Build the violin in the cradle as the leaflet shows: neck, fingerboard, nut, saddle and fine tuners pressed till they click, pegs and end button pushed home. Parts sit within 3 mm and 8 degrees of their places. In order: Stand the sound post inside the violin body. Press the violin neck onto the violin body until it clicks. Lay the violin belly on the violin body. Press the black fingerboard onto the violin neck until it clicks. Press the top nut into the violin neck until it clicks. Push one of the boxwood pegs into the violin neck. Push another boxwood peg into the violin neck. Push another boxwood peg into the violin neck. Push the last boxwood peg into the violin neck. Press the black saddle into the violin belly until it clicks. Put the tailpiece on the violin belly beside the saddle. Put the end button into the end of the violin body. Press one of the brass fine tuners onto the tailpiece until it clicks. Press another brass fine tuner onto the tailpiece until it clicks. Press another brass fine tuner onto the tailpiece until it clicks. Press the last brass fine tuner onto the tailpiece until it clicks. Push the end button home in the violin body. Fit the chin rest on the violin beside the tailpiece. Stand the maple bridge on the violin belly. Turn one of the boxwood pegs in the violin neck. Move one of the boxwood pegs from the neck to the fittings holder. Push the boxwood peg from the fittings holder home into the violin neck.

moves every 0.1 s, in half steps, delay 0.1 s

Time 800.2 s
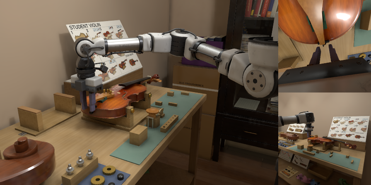C519 R451593472500600500587500451028e539533494

R502520499
R502510499
hold
R500500500
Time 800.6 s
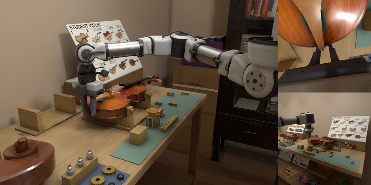C519 R451596472500600500587500451028e539535495

R500500500500500500472
hold
hold
hold
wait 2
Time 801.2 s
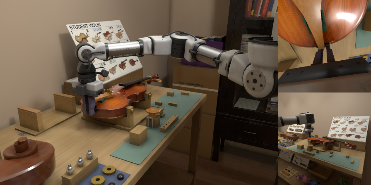C519 R451596472500600500587500451013e539535495

R501500502
R503502505
R504502505500500500511
hold
hold
